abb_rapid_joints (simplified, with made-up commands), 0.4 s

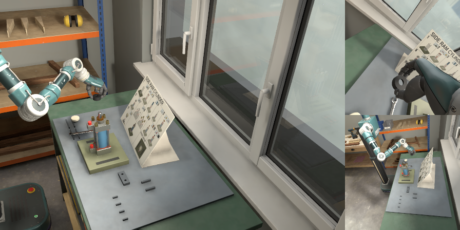R joints 28 28 -47 104 11 -78 51, 543 -77 959, 1 0 -100, 100 -4 1, 35, tips 15 21 124, 24 71 126, 6 71 125, -10 43 56, -22 42 51. Torso joints 866. Base. Camera 176 -1648 1920, 39 74 -56, 90 -43 6
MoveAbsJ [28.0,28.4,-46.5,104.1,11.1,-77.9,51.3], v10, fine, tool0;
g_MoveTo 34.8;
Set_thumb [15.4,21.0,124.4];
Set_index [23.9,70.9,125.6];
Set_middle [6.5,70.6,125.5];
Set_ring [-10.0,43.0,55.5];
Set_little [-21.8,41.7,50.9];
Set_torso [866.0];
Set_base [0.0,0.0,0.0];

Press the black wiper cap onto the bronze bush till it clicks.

MoveAbsJ [29.9,40.8,-43.4,109.9,30.4,-69.3,33.1], v150, fine, tool0;
g_MoveTo 19.8;
Set_thumb [16.2,35.2,121.6];
Set_index [22.8,63.4,123.4];
Set_middle [6.3,62.5,123.2];
Set_ring [-10.3,42.5,55.6];
Set_little [-21.1,40.9,51.8];
